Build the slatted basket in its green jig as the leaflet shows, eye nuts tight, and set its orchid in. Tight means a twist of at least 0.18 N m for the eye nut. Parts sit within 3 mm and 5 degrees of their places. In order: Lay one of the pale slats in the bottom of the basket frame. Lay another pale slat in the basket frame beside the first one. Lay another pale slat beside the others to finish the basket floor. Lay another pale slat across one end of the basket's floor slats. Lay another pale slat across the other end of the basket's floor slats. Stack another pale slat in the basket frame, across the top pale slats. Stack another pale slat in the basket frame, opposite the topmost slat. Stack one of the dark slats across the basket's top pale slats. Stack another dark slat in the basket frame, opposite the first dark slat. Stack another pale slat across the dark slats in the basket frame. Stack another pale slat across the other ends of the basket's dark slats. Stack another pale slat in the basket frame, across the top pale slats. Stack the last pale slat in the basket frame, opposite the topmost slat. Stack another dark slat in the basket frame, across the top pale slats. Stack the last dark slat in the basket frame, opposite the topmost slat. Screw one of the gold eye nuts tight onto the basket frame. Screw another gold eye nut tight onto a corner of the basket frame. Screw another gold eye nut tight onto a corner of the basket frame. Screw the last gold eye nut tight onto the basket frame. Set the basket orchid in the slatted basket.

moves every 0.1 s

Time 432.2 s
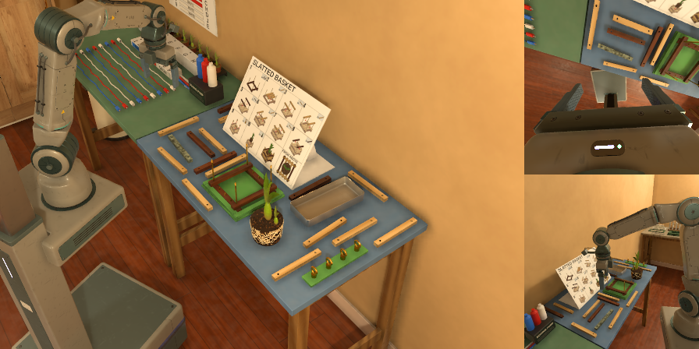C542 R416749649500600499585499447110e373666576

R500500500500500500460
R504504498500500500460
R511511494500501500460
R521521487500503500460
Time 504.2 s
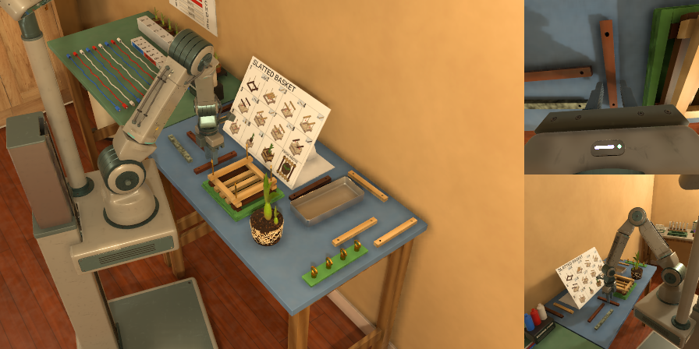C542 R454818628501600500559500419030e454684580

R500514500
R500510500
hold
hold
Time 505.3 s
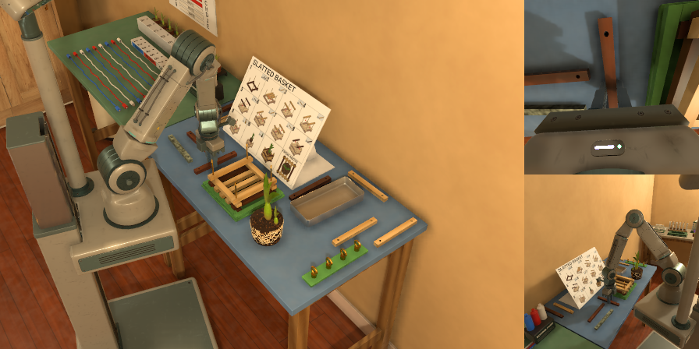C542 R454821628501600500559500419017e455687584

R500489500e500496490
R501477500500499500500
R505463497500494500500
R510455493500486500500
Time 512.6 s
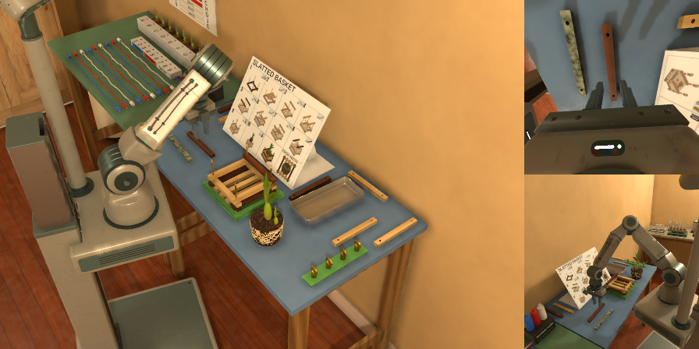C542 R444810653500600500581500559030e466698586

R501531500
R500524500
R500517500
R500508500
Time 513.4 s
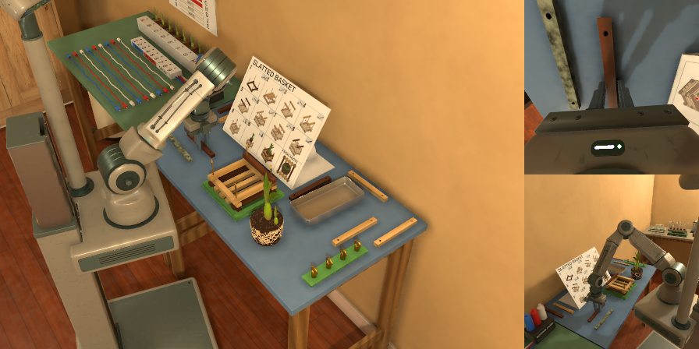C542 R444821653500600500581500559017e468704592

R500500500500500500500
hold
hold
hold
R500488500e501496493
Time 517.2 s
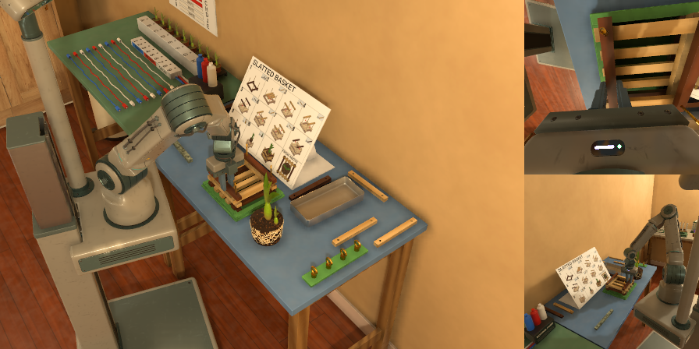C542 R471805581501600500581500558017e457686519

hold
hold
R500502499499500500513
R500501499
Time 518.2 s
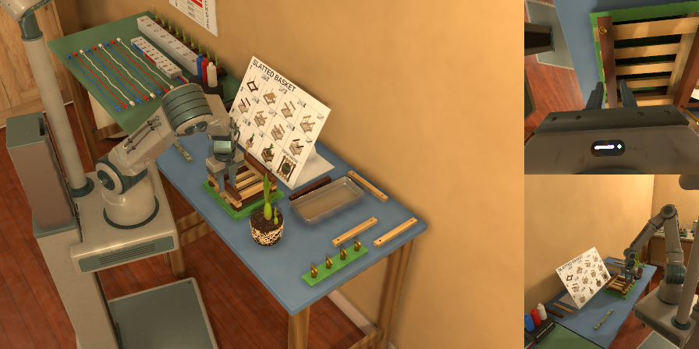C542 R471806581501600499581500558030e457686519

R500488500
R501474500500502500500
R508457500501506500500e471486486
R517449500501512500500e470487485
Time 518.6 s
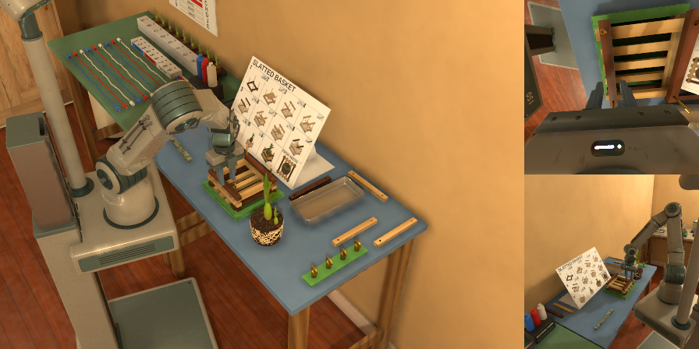C542 R472796581501600499583500556030e450682516

R534452496500520500500e479492490
R549463492500526500500
R561479486500530501500
R565491481500531501500
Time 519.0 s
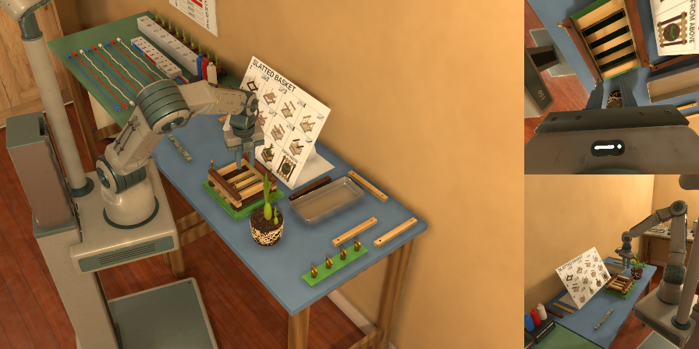C542 R489781578500600499597500525030e446681514

R565499477500530500500
R564504475500530499500e525517500
R563508473500530499500e528521499
R564511472500530499500e530524500
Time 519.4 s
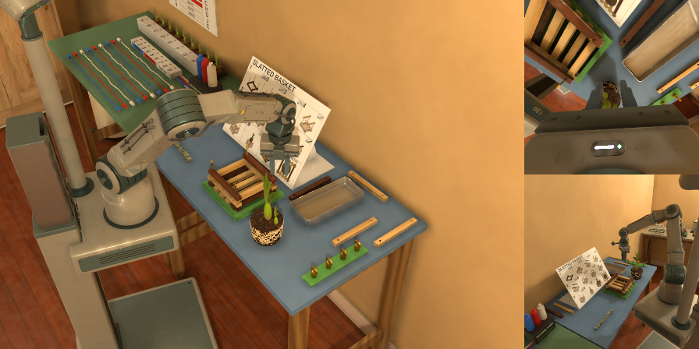C542 R515781569500600500599500483030e456687514

R563513471500530499500e531526502
R561516470500531499500e532528504
R560518470500531500500e532531505
R560520471499530500500e533535507
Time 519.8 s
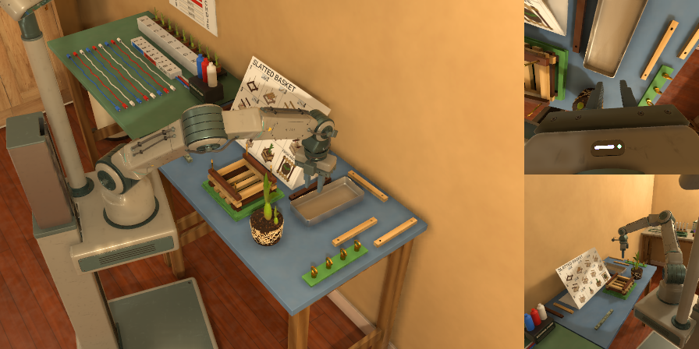C542 R540787557500600501583501444030e469699515

R559524471499528499500
R555527472499525499500
R545529477500517499500
R533530483500509499500
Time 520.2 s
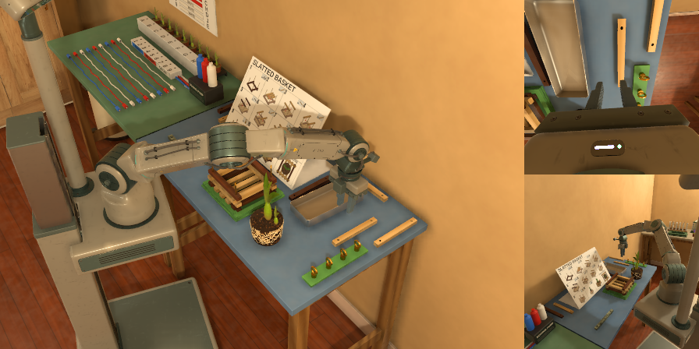C542 R562796547500600501559501419030e481715520

R519526490
R508519497499501499500
R502510500
hold
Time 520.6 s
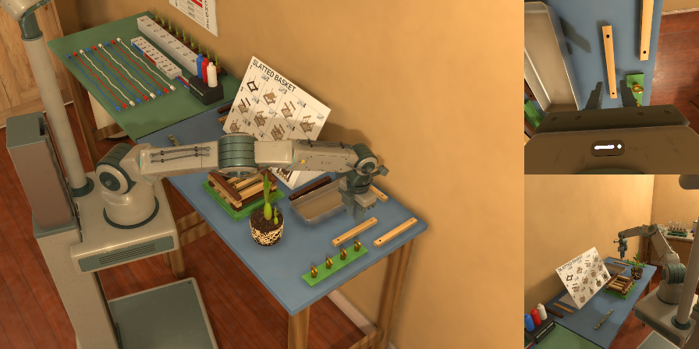C542 R567804545500600501557500418030e485722521

hold
R500500500
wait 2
R500507500
R499516500
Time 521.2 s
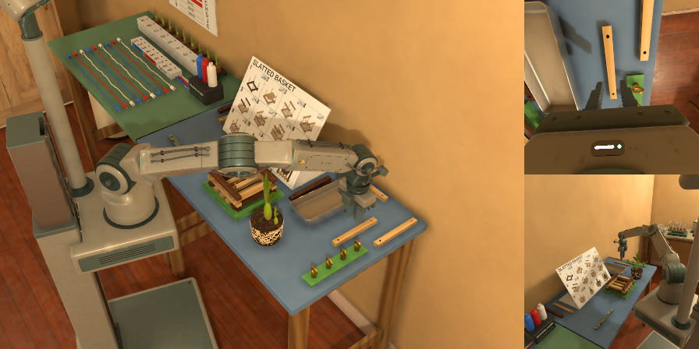C542 R567805545501600500557500418030e485722521

R499526500
R500529500e505517497
R500528500
R500522500
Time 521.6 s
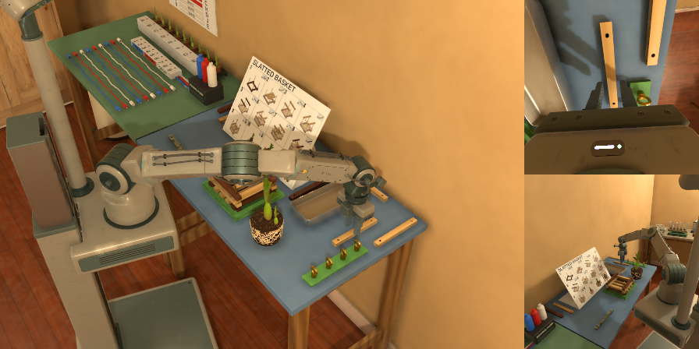C542 R567815545500600500557500418030e487728520

R500514500
R499510500
hold
R500502500
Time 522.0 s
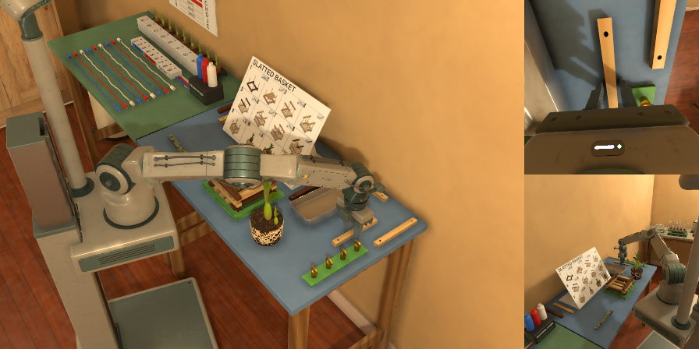C542 R567821544501600500557500418030e488731520

hold
R500500500500500500470
hold
hold
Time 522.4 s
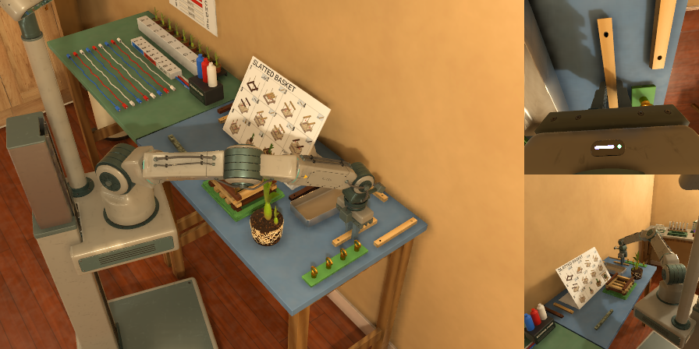C542 R567821544501600500557500418017e488731520

hold
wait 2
R500488500
R499475501
R493457503
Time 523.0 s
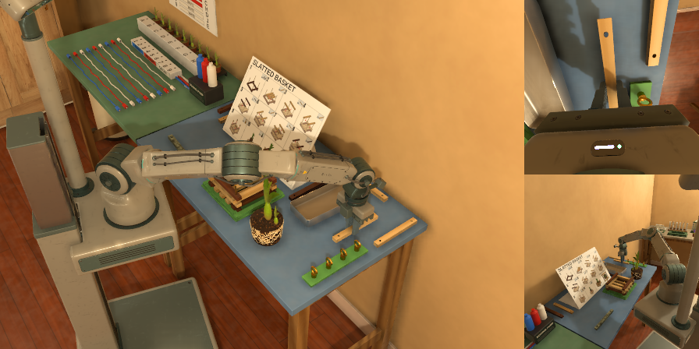C542 R567814545501600500557500418017e487728520

R483449507
R470451518e478456495
R459462530500500501500
R456475542
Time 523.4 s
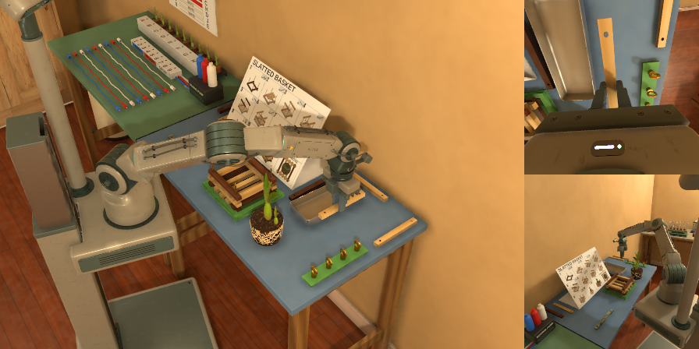C542 R554797553501600500557499418017e479711519

R457483549
R456487552500499501500
R454485549e482471515
R449481540
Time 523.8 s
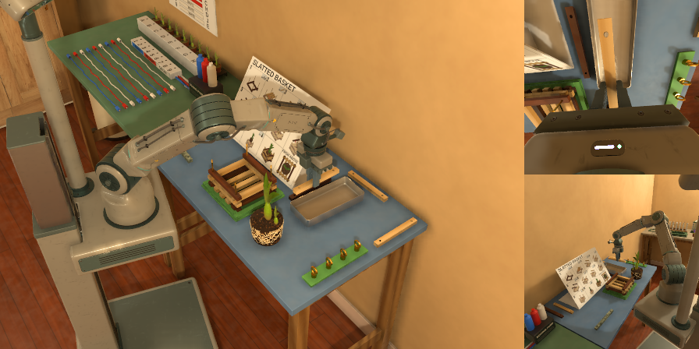C542 R535791573501600499558499418017e471697526

R444479530
R439478519
R436479512e456464502
R434483504501500501500
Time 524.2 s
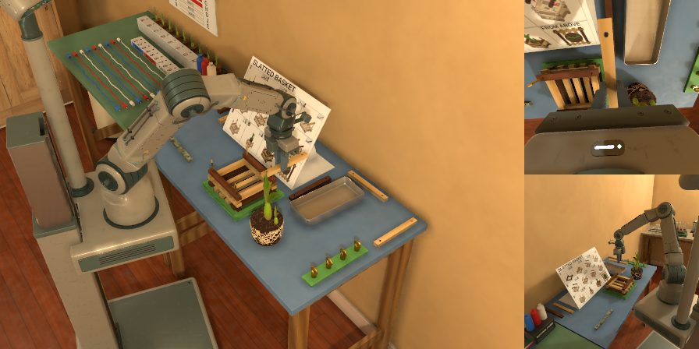C542 R510783580501600499558499418017e456682528

R436489500
R445499497
R459509497
R478515497
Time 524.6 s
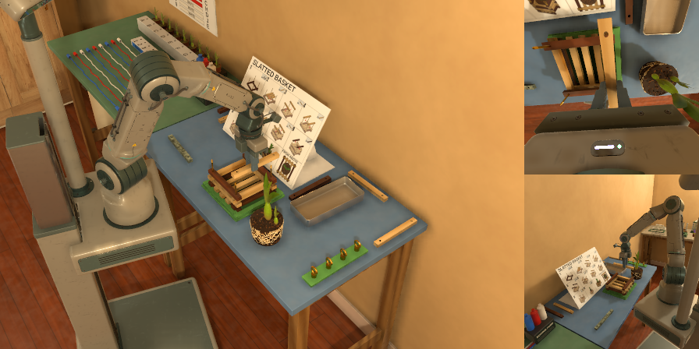C542 R490784579500600500558499418017e439672531

R492515499
R499510500
hold
hold
hold
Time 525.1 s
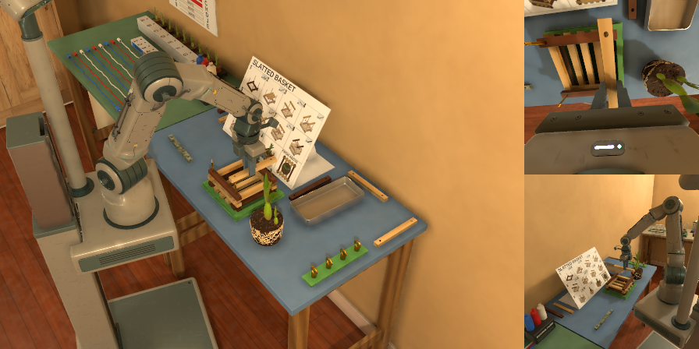C542 R489787579500600500558500418017e441672531

hold
R500505499500499500500
R500510499e510505497
R501516499e514507497
R501519500e515508500
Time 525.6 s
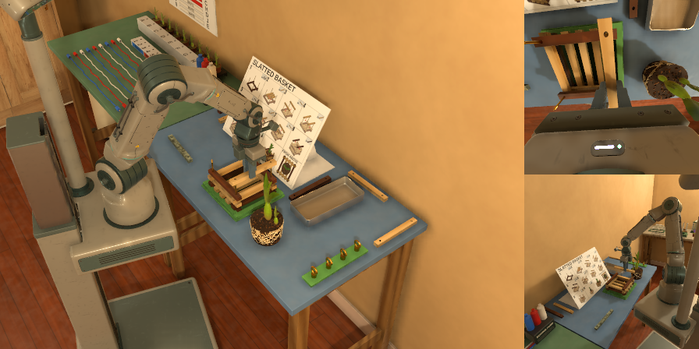C542 R489790578500600500559500419017e444674530

R500524500e517510502
R500526500e519510503
R500522500e517509503
R500516500e512507503
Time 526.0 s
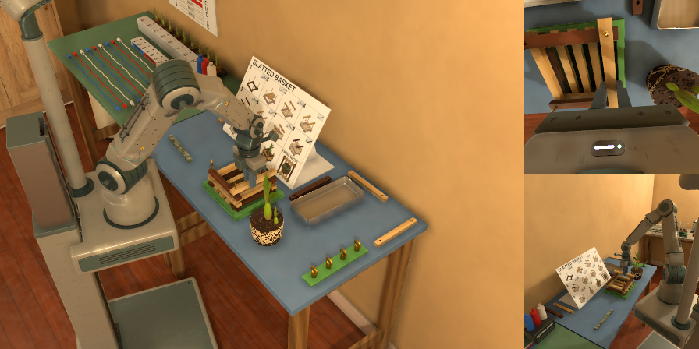C542 R489800578500600500559500419017e451678531

R500508500e506504501
Re502501500
R500501500
hold
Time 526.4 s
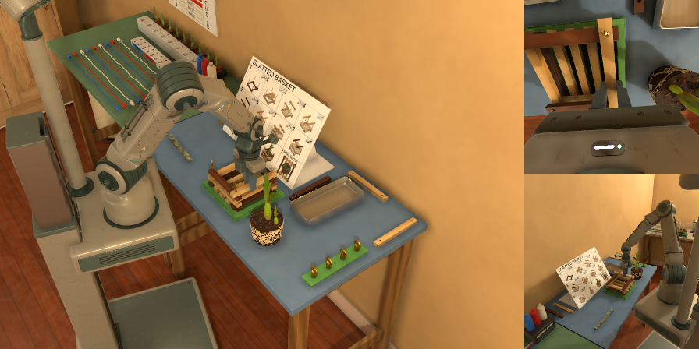C542 R489802578500600500559500419017e453679531

R500501500500500500513
hold
hold
hold
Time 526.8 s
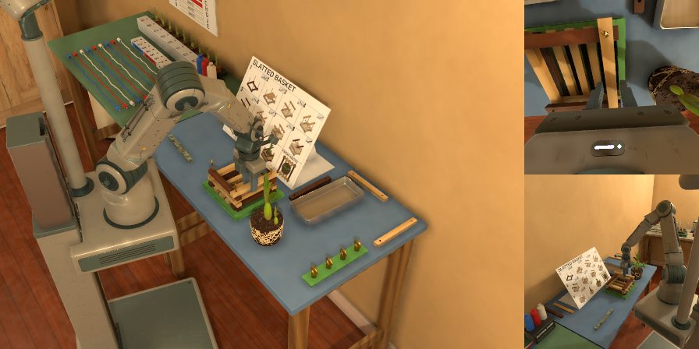C542 R489802578500600500559500419030e453679531

hold
hold
R500489500
R502477500500499500500
R511466501499495499500
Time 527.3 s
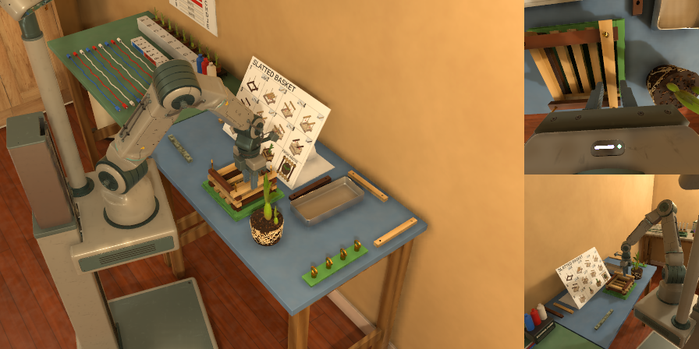C542 R489798578500600500559500419030e450677531

R523463503498490499496
R541468506497482498500e508507493
R555477508497474497500e526518492
R564487508497470495500e536526494
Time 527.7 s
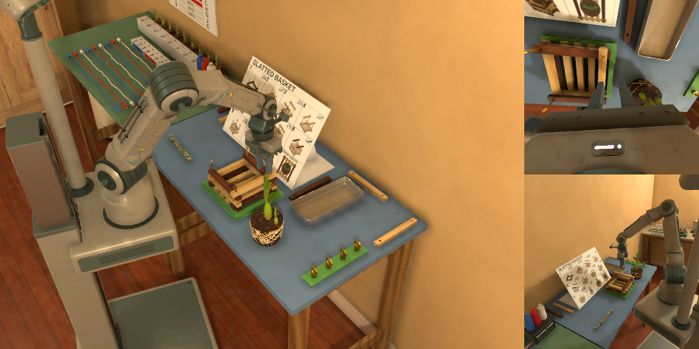C542 R504785581503600497576495435026e451679528

R566493509497469494500e538529497
R566497509497469494500e539532499
R567500510497469494500e538534502
R567502510498469494500e536536503
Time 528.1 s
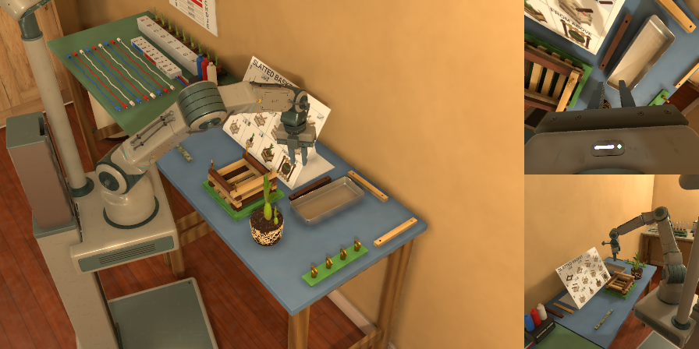C542 R531783585512599497596488474026e467692528

R566504511499469493500e534539504
R567505511500469493500
R567507512501469493500
R566509512502469493500
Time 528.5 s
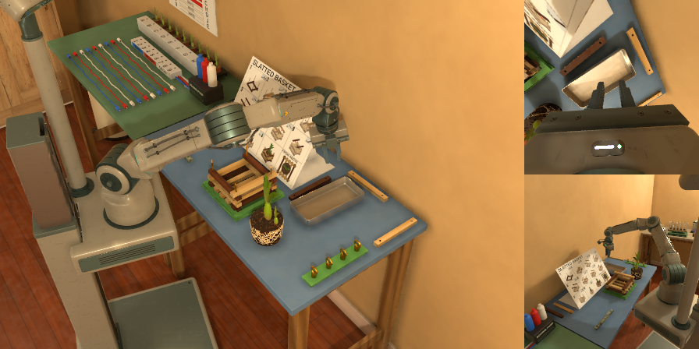C542 R554784589519598502598481511026e481708531

R564513512502469493500
R561519511502471493500
R556526511502475494500
R541532508502484496500
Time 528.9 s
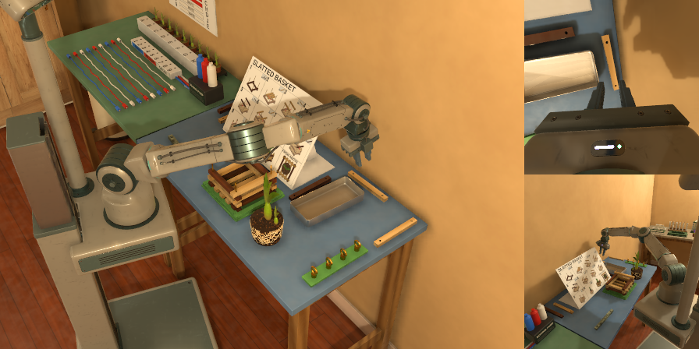C542 R582791594523596516581472551026e492730541

R525535505501492497500
R511528503
R504519501500499499500
R501509501
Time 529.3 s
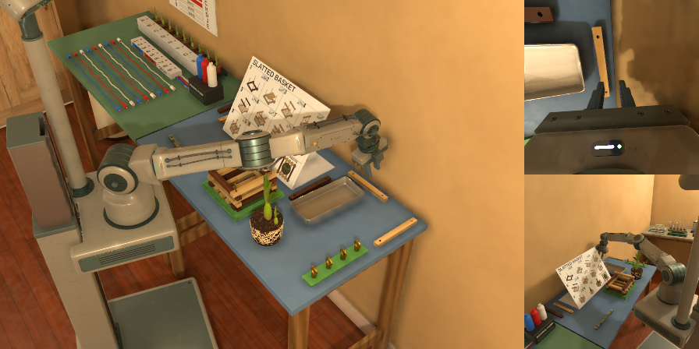C542 R588802595523595518577470557026e495740547

hold
R500500500
hold
hold
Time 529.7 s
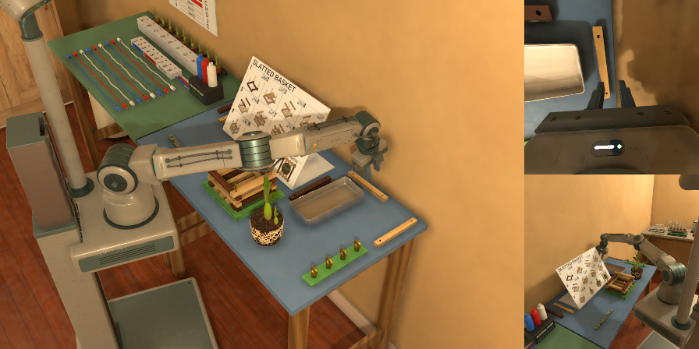C542 R588803595523595519577470557026e495741547

hold
R499512500e501509495
R499525500e501513495
R499534500e502517497
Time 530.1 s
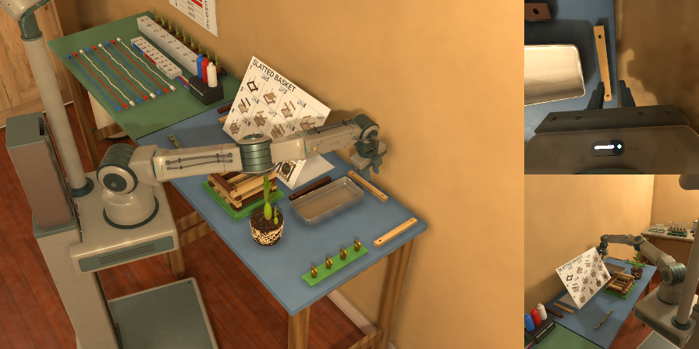C542 R588808595523595519577470557026e495744546

R500532500
R499526500
R500517499
R500509499
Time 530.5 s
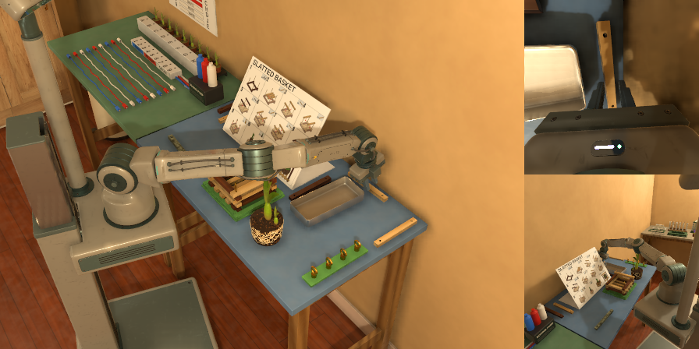C542 R588817595524595519577470557026e496748546

R500509499
hold
R499510499500500501474
R501502500500500500500
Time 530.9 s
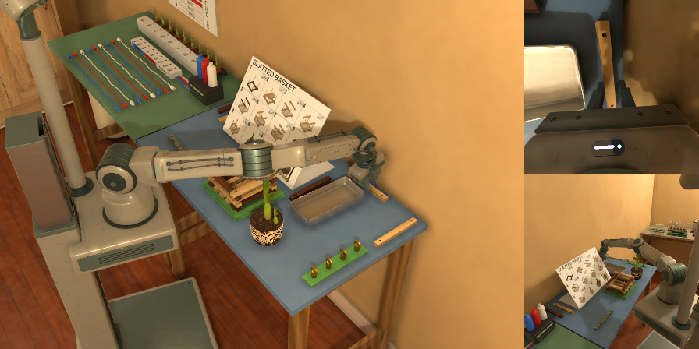C542 R588817595525595519576469557015e496749546

hold
hold
hold
hold
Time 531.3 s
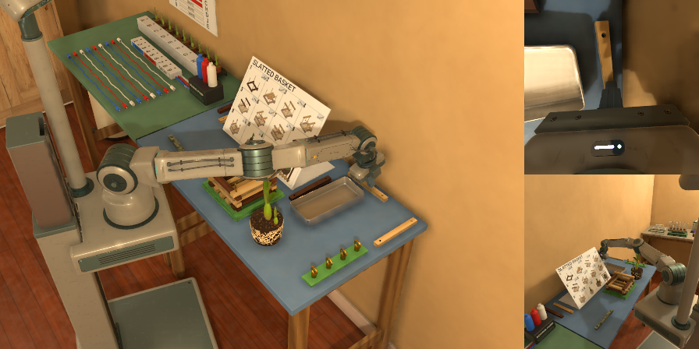C542 R589817596525595519576469557000e496748546

R500501500
Re499495503
hold
R501498500e498493504
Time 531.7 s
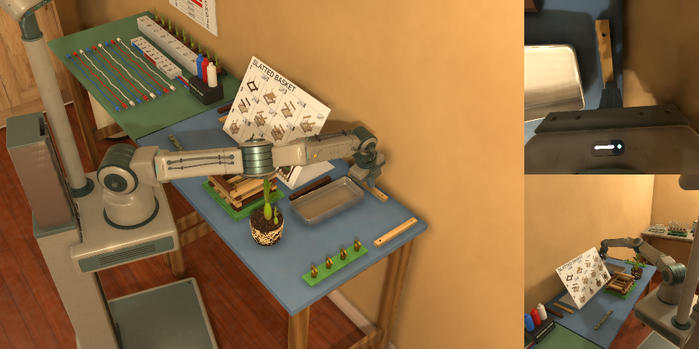C542 R589817595525595519576469557000e496747547

hold
hold
R500501500
R500501500
R500497500
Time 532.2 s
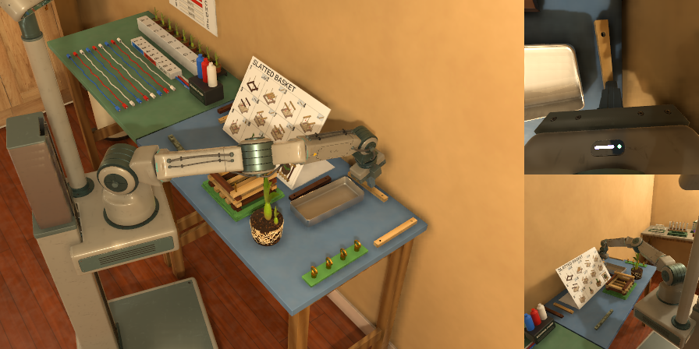C542 R589817596525595519576469557000e496746548

R500491500e500491499
R500482500e500481499
R500476500e500475500
R499474500e500474500
